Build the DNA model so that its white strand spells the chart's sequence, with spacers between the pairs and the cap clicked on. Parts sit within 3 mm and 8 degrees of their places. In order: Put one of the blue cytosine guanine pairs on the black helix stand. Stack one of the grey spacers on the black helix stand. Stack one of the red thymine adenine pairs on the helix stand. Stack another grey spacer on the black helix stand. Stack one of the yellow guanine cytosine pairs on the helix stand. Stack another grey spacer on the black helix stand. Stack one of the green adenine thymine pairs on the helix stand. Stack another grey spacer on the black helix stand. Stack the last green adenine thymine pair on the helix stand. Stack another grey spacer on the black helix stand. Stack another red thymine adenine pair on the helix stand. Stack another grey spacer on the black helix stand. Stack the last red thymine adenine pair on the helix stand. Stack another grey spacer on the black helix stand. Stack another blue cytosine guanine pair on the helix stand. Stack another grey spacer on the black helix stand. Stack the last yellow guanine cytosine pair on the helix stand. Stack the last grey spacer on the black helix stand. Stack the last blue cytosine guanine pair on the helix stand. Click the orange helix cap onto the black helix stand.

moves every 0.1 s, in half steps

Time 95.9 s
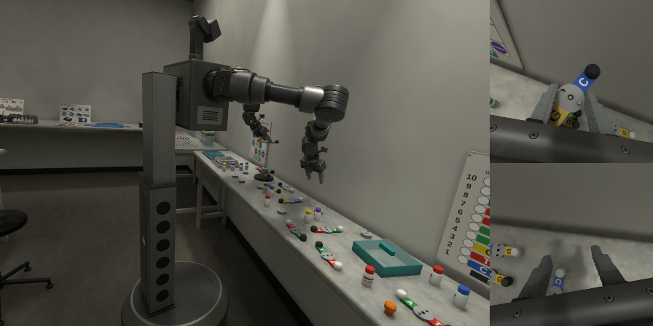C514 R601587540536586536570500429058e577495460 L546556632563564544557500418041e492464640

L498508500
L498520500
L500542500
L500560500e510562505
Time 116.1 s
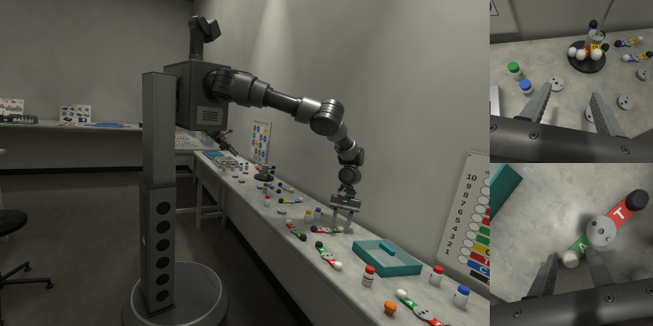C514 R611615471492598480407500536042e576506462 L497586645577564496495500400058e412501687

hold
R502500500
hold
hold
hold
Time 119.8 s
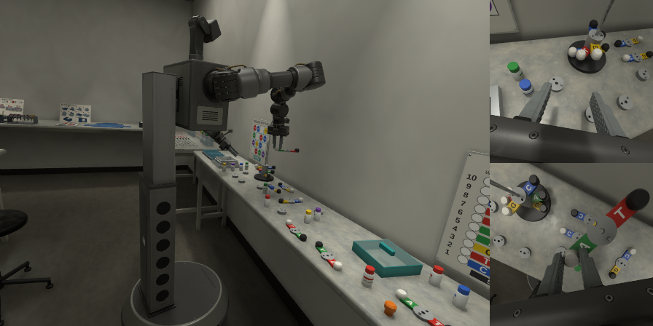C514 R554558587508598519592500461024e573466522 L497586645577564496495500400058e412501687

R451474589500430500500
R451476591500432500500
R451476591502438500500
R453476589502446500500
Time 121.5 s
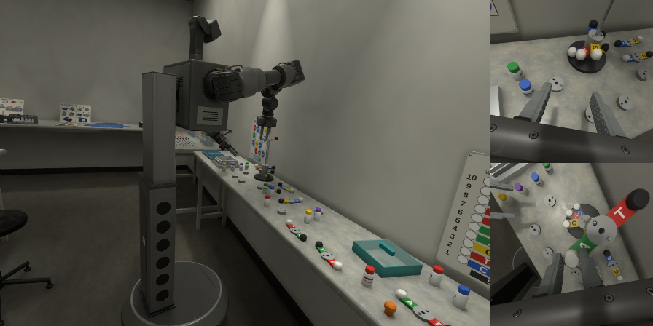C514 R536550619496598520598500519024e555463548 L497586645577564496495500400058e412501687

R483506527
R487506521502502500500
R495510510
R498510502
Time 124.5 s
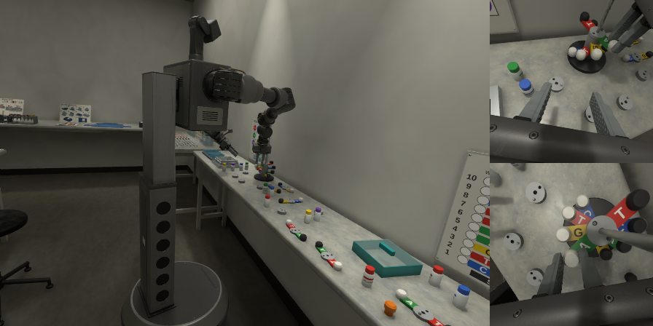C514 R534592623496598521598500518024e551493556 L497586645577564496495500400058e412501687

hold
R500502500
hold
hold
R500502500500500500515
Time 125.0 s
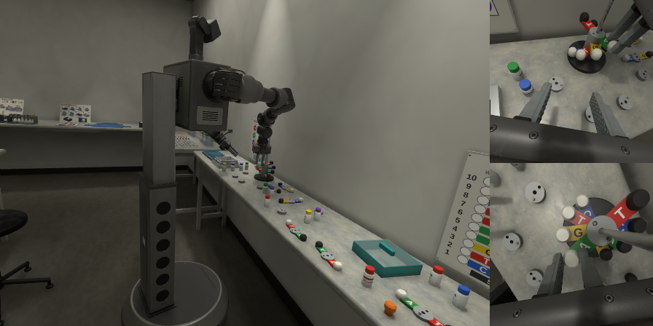C514 R534592623496598521598500518024e551493556 L497586645577564496495500400058e412501687

hold
hold
hold
R500496498 L502500498
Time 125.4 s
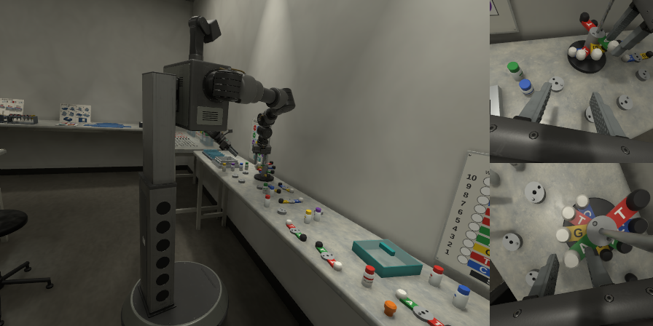C514 R534592623496598521598500518039e551493556 L497586645577564496495500400058e412501687

R500486496 L505502490
R502474492 L513508477e516524495
R503464486 L524516455e526546491
R507462474 L534524434e537568484
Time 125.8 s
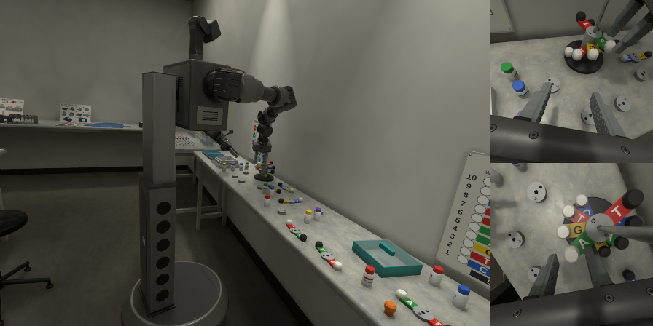C514 R534588621496598521598500518039e553490555 L500587642577564496495500400058e414505686

R517470443 L545528413e549590473
R529484410498500500519e560470433 L553532405e564592466
R538494388e569476414 L556534399e582588457
R537500382500502502500e567484408 L556532399e591576451
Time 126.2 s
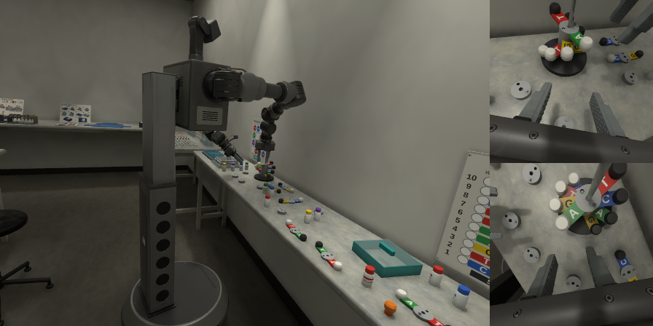C514 R539584607497598521598499518050e562485544 L509593624577564496495500400058e426521681

R538504384502508502500 L554534399e591572445
R538504384504514502500 L554534399
R538506386504522502500 L553534401
R538504386506528502500 L555534401
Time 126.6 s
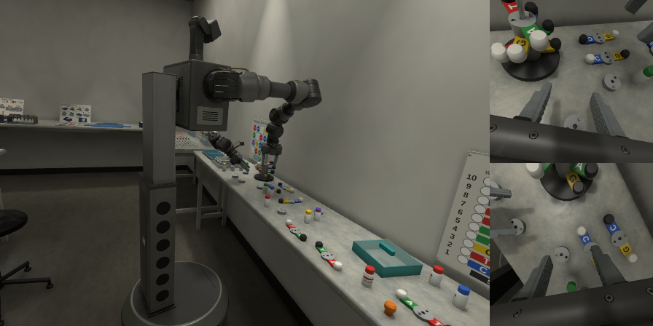C514 R546585585498597524600500510058e574484524 L520600605577564496495500400058e443535669

R538506386508532502500 L553534401e576552424
R538506386510534499500 L551530407
R540506386510534499500e527506370 L542526420
R540504388508534500500 L533522438
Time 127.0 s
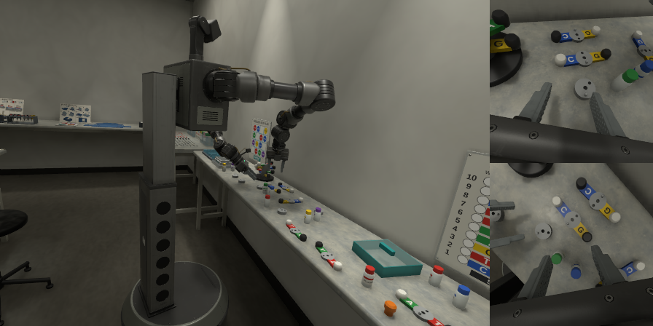C514 R553586563503595530599500488058e581486499 L529606588577564496495500400058e456544654

R540502388508536498500 L522514457
R538502386508536498500e496526348 L513508473
R540504386510536495500e481536339 L507502488
R542504384510536495500e467528340
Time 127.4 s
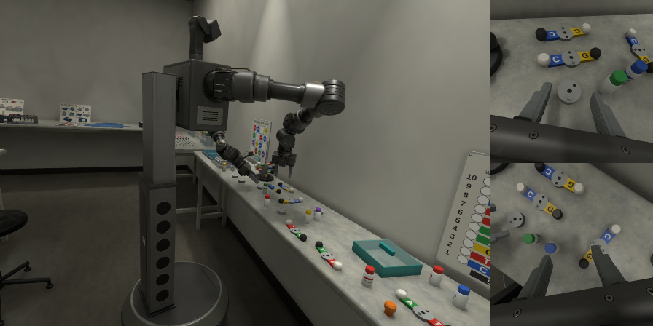C514 R561587542512593533594500465058e580490471 L533608581577564496495500400058e460547649

R542500386510536495500
R542498386508536496500 L498500500
R540498386508538496500
R542500384508540494500
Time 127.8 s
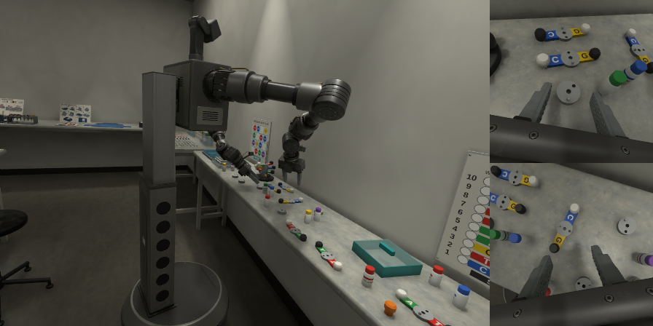C514 R569587520524591534582500443058e570493442 L533608581577564496495500400058e460547649

R540500384508540494500
R540500384508538492500
R538500386508534492500
R534500390506526494500
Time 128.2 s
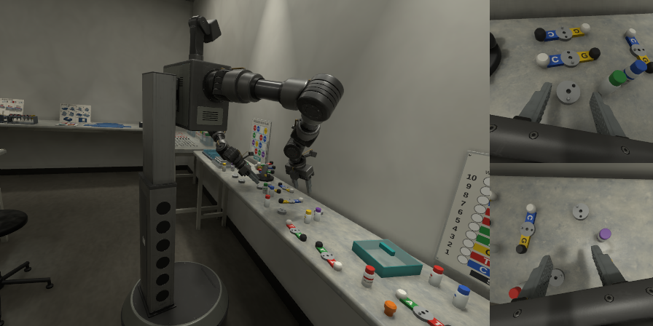C514 R576587497536588532566500425058e553493419 L533608581577564496495500400058e460547649

R527502404504516496500
R522502423502510498500
R515504447
R510502469
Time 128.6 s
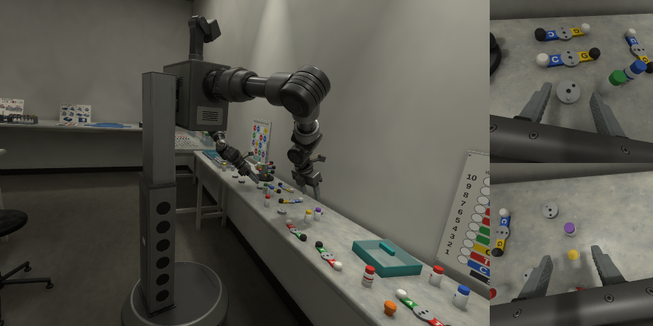C514 R581587482540587530559501419058e541490409 L533608581577564496495500400058e460547649

R505500486
hold
hold
hold
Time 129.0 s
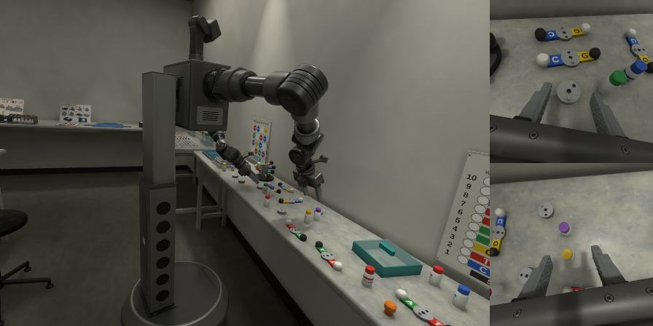C514 R582587480540587530559500419058e540490408 L533608581577564496495500400058e460547649

L508506500
L516514501
L522524501500502500500
L522528499
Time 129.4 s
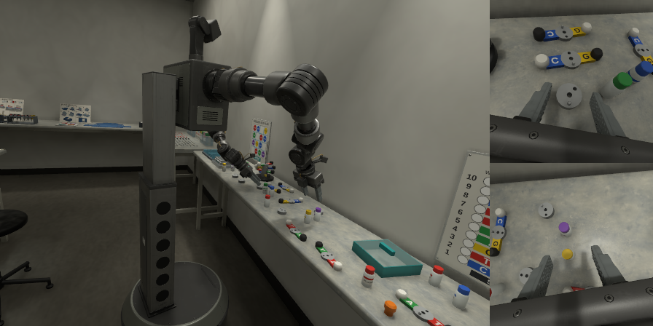C514 R581587480540587530559500419058e540490408 L536611581577564496494500400058e460548647

L516528499
L510522499
L504516500
L500512500500502500478
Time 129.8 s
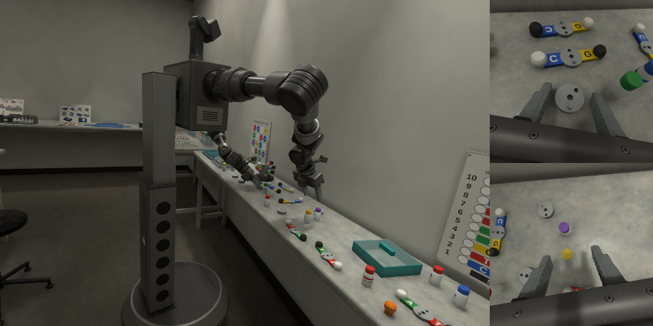C514 R581587480540587530559500419058e540490408 L538615581577564496494500400058e461550645

L498508500
L498504504
hold
L500500502
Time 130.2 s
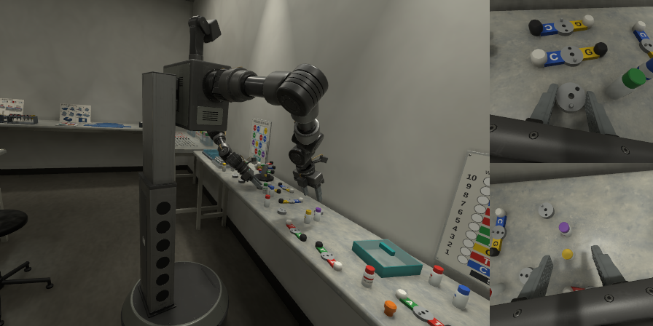C514 R581587480540587530559500419058e540490408 L537616581577564495493500400040e460550645

hold
L500500500500500500495
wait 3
L500488500
L500472502
L505444512
L507424522
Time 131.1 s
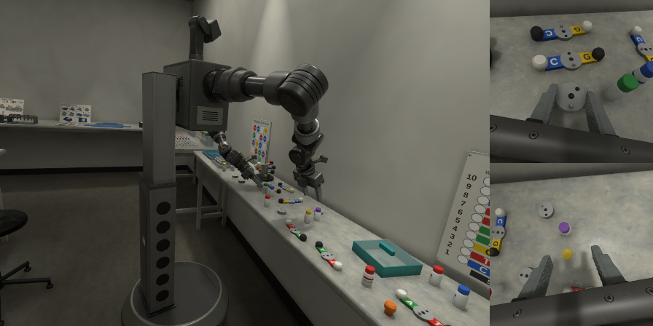C514 R582587480540587530559500419058e540490408 L538611582577564495493500400040e460548647

L514404535
L517396549500502500500
L517392557500506500500
L517392559500512500500e491426563
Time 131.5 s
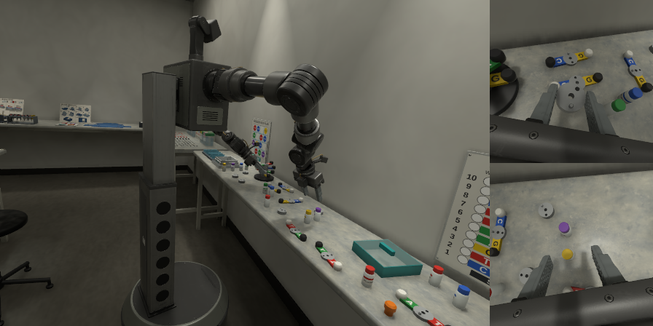C514 R582587480540587530559500419058e540490408 L540592590577564494492500400040e458539658

L517392561500516500500e499410562
L517396561500516500500
L516396563500516502500
L514400565500516502500
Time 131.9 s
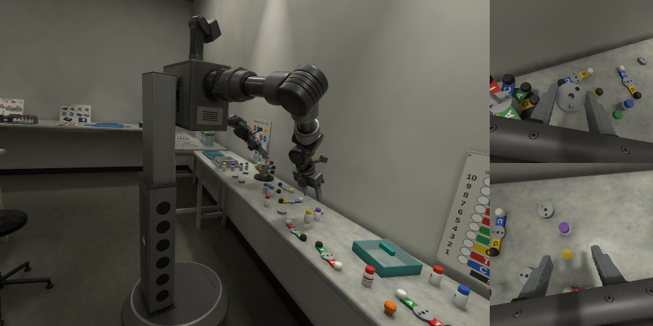C514 R582587480540587530559500419058e540490408 L544572602576564486482500402040e458522669

L512402573500516502500
L510410580500516500500
R498500500 L509426584500516500500
L505446586500514500500
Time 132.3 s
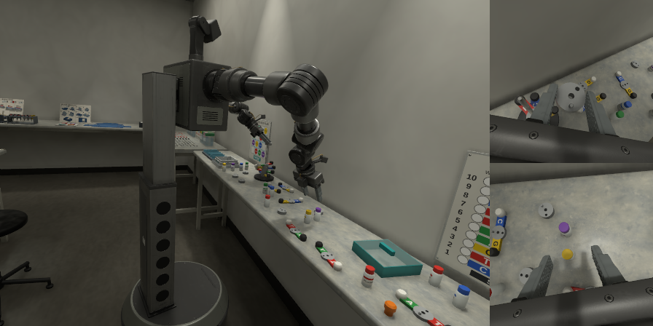C514 R581587480540587530559500419058e540490408 L546555616574564478472500404040e451506678

L502470578
L502486566500504500500
L501498546
L500500530
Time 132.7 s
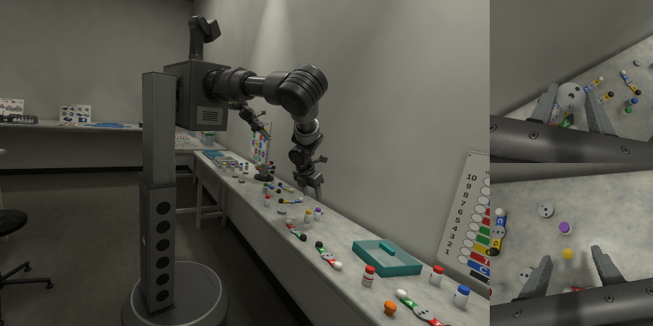C514 R581587480540587530559500419058e540490408 L546551629572564475468500405040e444502682

L499502514
hold
hold
hold
L500502500
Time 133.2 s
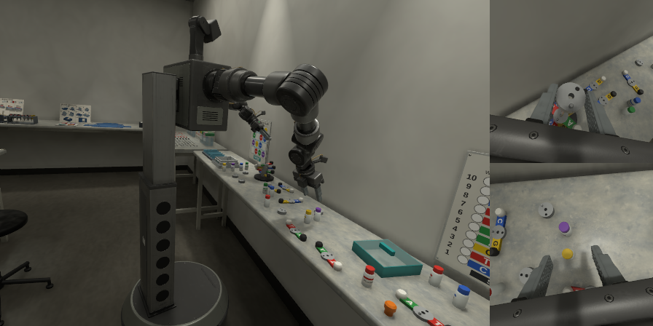C514 R581587480540587530559500419058e540490408 L546551631572564475468500405040e443502682

L500506500
L500510500e504498498
L500514498
L500516500
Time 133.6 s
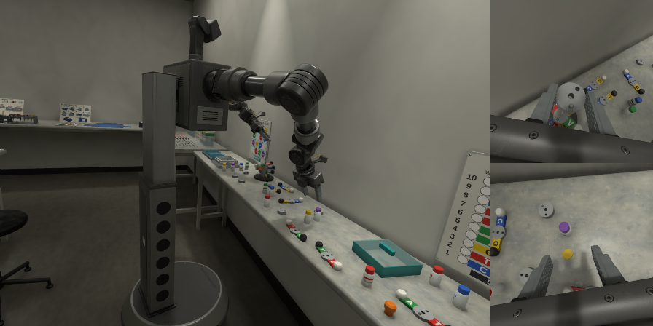C514 R581587480540587530559500419058e540490408 L546553631572564475468500405040e443502682

L500518500
L500514500
hold
hold
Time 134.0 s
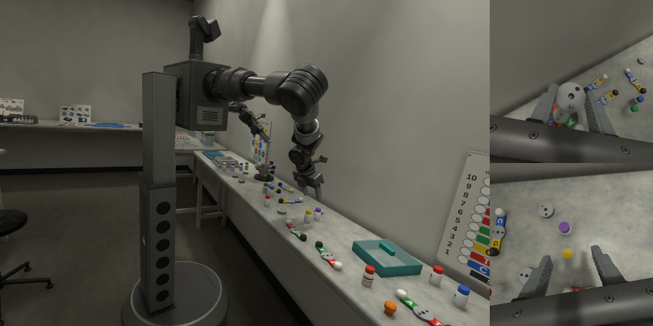C514 R581587480540587530559500419058e540490408 L546556631572564475468500405040e443504682

hold
L500510500
L500522500
L500548500
L500570500
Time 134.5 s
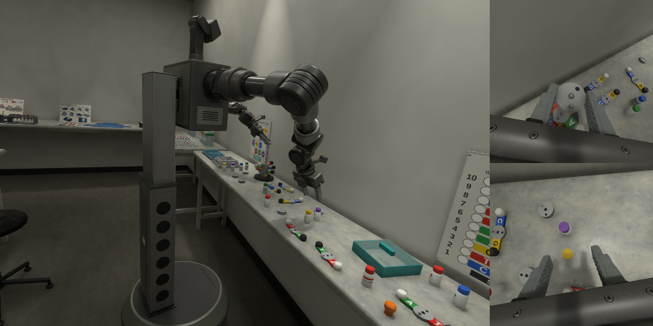C514 R581587480540587530559500419058e540490408 L546559631572564475468500405040e443506681

L500596500
L500610502
L500608502
L500594502
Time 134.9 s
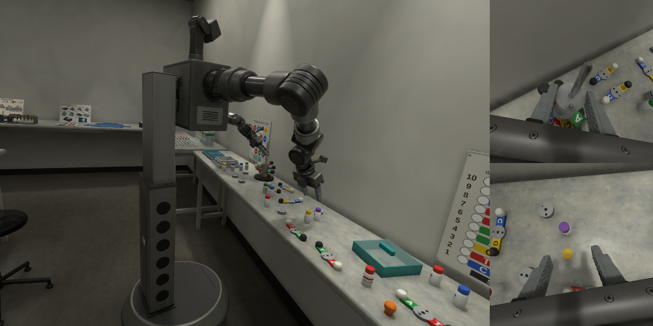C514 R581587480540587530559500419058e540490408 L546579631572564475467500405040e442519678

L500570500
L500548500
L500530500
L500520500
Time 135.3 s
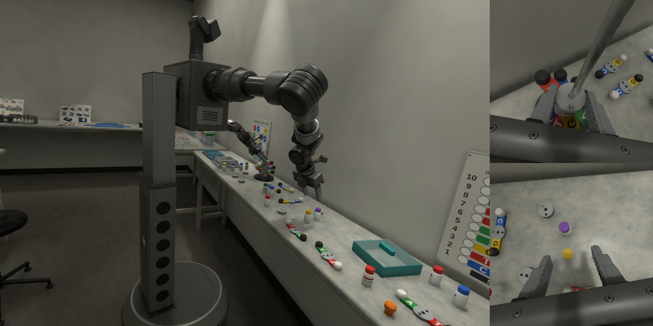C514 R581587480540587530559500419058e540490408 L546589631572564475468500405040e442525675

hold
hold
L500502500
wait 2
L500502500500500502515
hold
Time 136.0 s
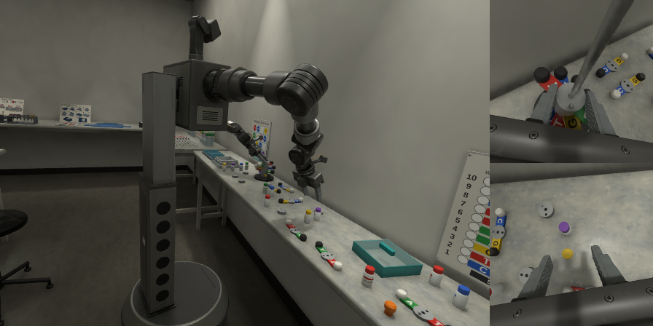C514 R581587480540587530559500419058e540490408 L546591631572564475468500405040e442526675

hold
hold
R502500494 L494494502
R505500484 L484486505
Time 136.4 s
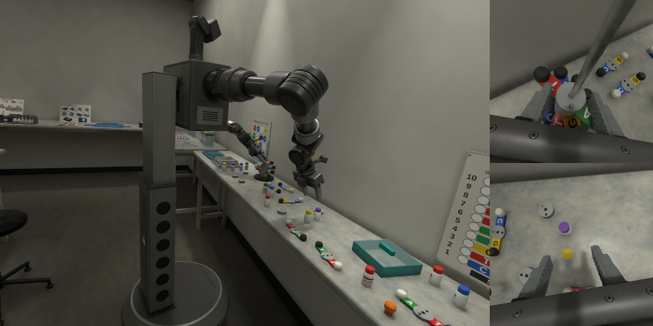C514 R581587480540587530559500419058e539490408 L546591631572565475468500405055e442526675

R514502461500502500500 L471474512
R525504437498506500500 L453460517
R537508412498514500484 L436460534502500506503e448452535
R546512399498524502500 L423472556505502516500
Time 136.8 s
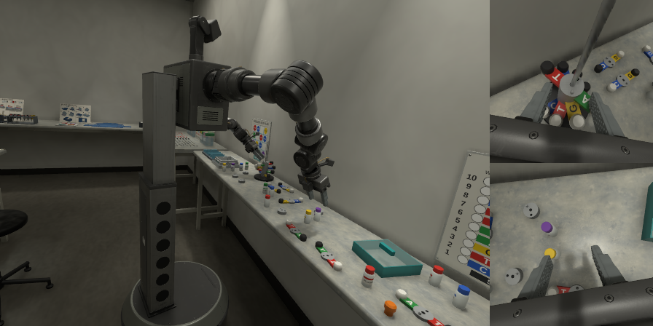C514 R586588469541587528556500417058e534489405 L538585634571566476468500405055e435520679

R554516391498534502500 L418490577509502526500
R556518389498542504500 L419508587510502532500
R556518387498544504500e490502495 L427518586510500532500
R554518387498546504500 L438520578510500528500
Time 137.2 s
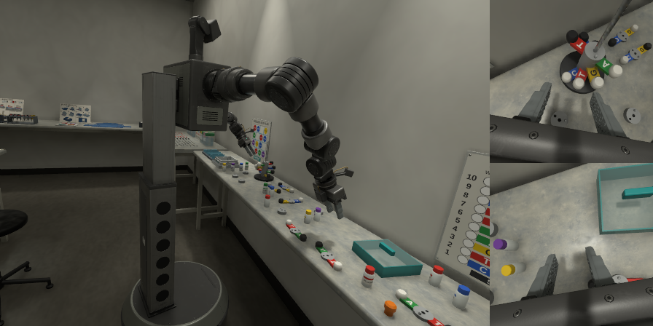C514 R596591448544588516534500406042e532488403 L523585650559578480467500406058e427510684

R550516385498546502500 L453516557507500520500
R545514381498548504500 L470512540
R537512380498548504500 L485508523
R531508378498552504500
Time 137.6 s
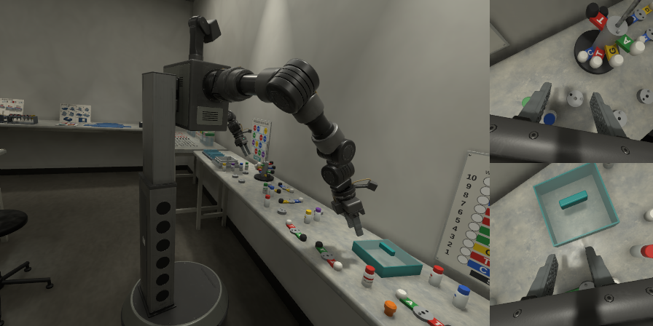C514 R605594426545589502504500400042e533489404 L516587658552584482467500406058e424507685

R525510378500554504500
R525516380500554506500
R530526386500550506500
R538538394500544504500
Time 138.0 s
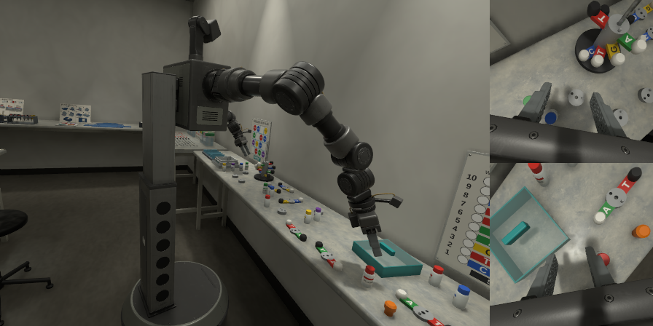C514 R610597403540591488469500405042e538490407 L516587658552584482467500406058e424507685

R543544413500534502500
R540542436498520502500
R534534456498510500500
R523524473
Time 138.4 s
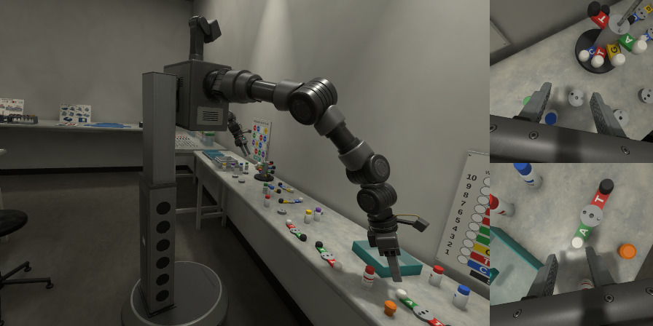C514 R618605389536591481454500411042e550497417 L516587659552584482467500406058e424507685

R511514485
R504506494500500500500 L498498500
hold
hold
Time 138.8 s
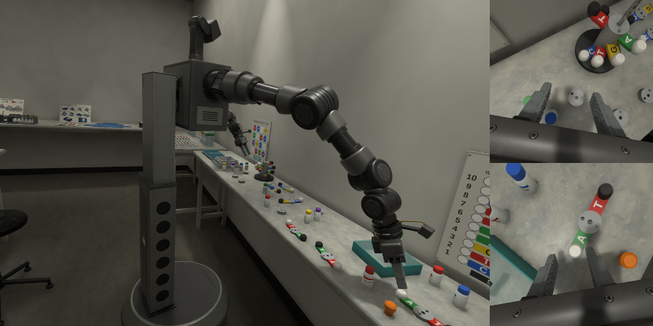C514 R619607387536591481453500412042e552499419 L516587658552584482467500406058e424507685

hold
R504506496
R506514492500498500500
R507524488
R507528488500496500500
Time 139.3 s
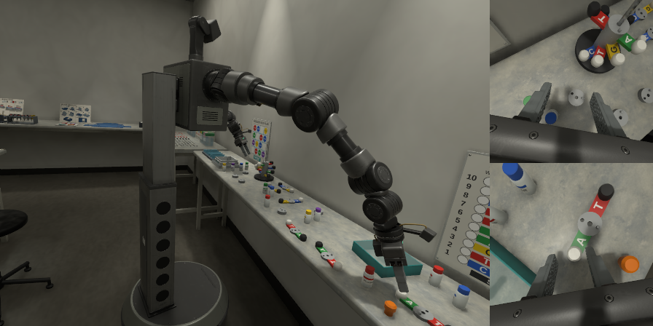C514 R620609386536591482454500411042e554502421 L516587659552584482467500406058e424507685

R505528490
R502524494
R500518498
R500512498500500500477
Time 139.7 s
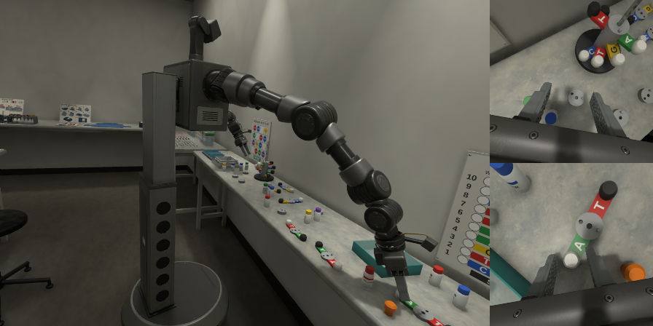C514 R621614384536591482455500411042e555509424 L516587659552584482467500406058e424507685

R500506502
R500502502
hold
hold
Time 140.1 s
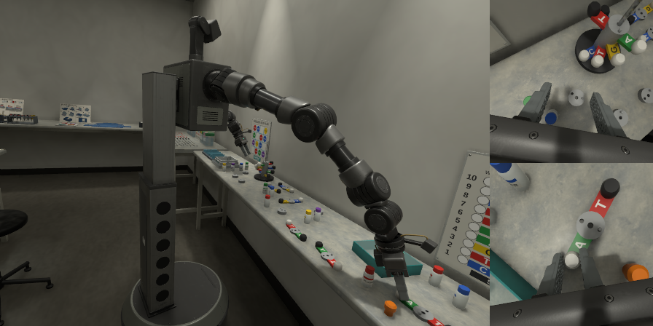C514 R621615384536592482455500411024e555510425 L516587659552584482467500406058e424507685

hold
hold
R500500500500500500495
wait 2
R500488500500500500490
R498474502
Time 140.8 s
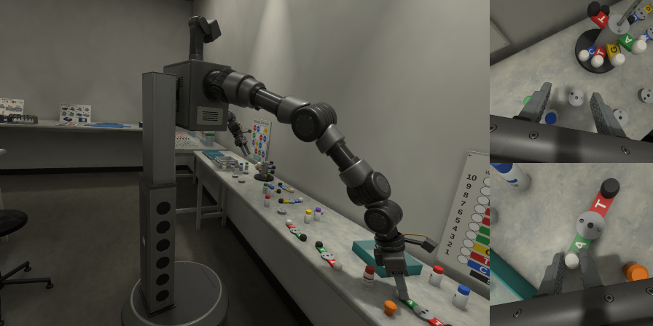C514 R621614384536592482455500411024e555509425 L516587658552584482467500406058e424507685

R495456512500498500500e482448465
R490448531500496500500
R481442561500488500500
R473444590500482500500
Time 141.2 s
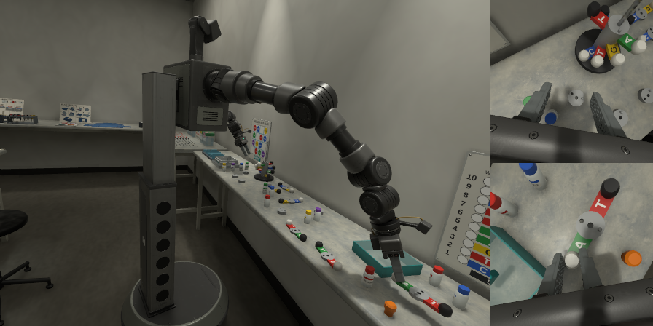C514 R618604392537591484460500409024e550498417 L516587658552584482467500406058e424507685

R466450608500474500500
R464456616500468500500
R463464618500464500500
R463468620500460500500
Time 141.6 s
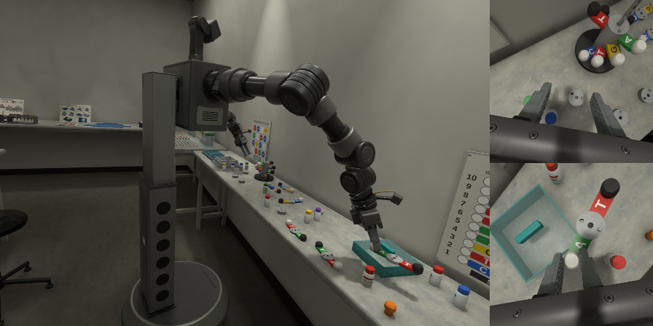C514 R612596414540591491479499402024e541490409 L516587659552584482467500406058e424507685

R461472620500458502500
R461472624502458502500
R461474624502458502500
R461474622502458500500
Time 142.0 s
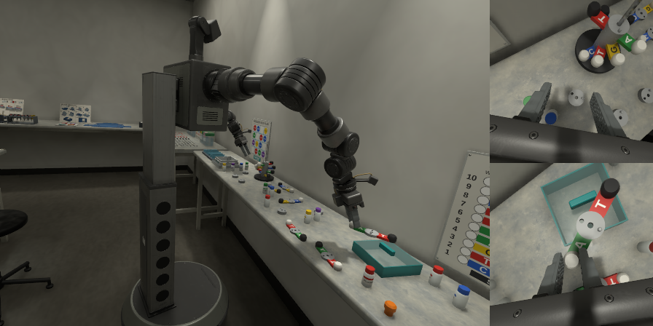C514 R604591437540591503507500400024e537487406 L516587659552584482467500406058e424507685

R461476620500460500500
R459476622500460500500
R459476622500460500500
R459476622500460502500
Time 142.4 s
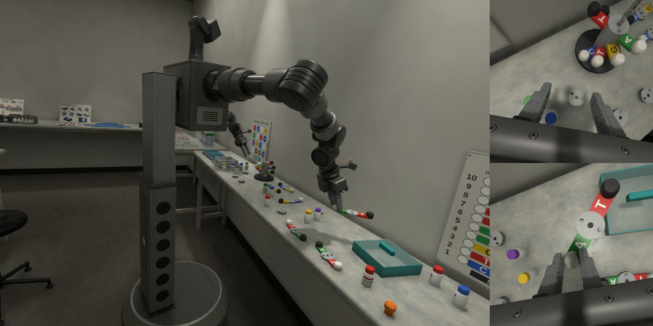C514 R597586460539591513533499406024e539487408 L516587659552584482467500406058e424507685

R461474622500460502500
R461474620502462500500
R461474620502460500500
R459474620500460500500
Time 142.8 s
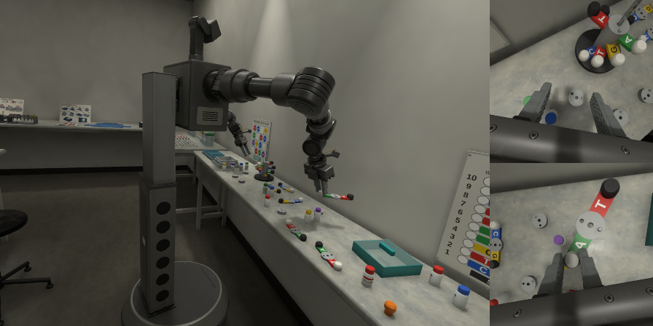C514 R589581483534591523556500417024e546490413 L516587659552584482467500406058e424507685

R461474620500460500500e559514555
R459472622500462500500e566510562
R461472620500462500500
R459470620500460500500
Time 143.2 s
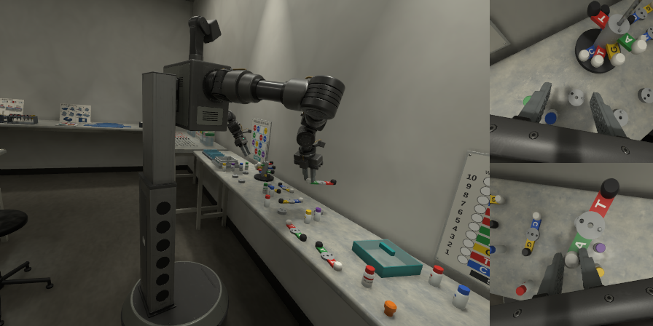C514 R581576506527591530576500435024e558492425 L516587659552584482467500406058e424507685

R459470618500460500500
R459470618500462500500
R458470616500462502500
R459468618500460502500
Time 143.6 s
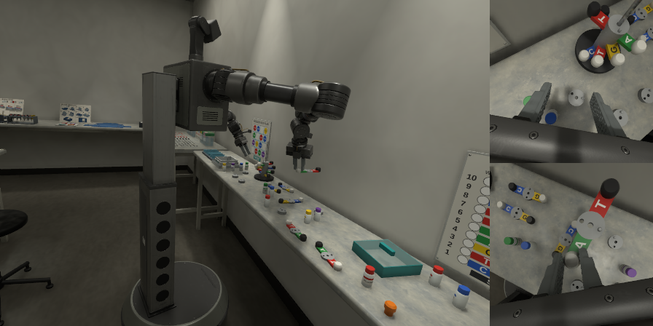C514 R574570529518592536590500456024e570494442 L516587659552584482467500406058e424507685

R459468618500460500500e550484611
R459466618502460500500
R459466618502460500500
R458468616500460500500
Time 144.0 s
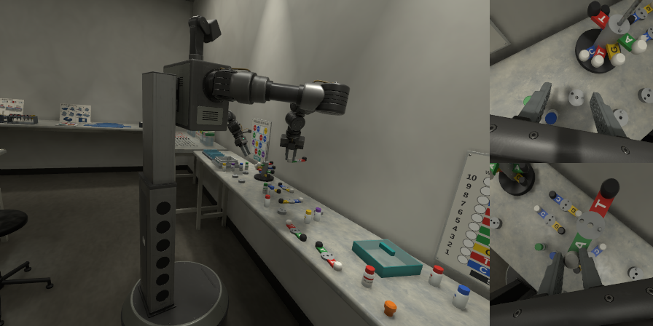C514 R566564551507591540598500481024e579491464 L516587659552584482467500406058e424507685

R458466616500460500500
R458468614500460500500
R458466614502458500500
R456468615502458500500e500476612
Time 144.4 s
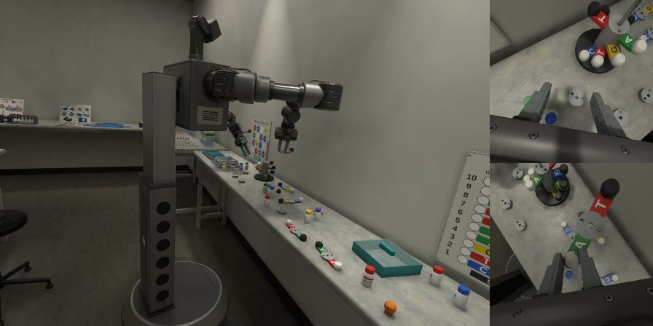C514 R558558574496591540600500509024e582488486 L516587659552584482467500406058e424507685

R456470615502458500500
R458470616502460498500
R456472617500464500500
R458472614500470500500e468468616
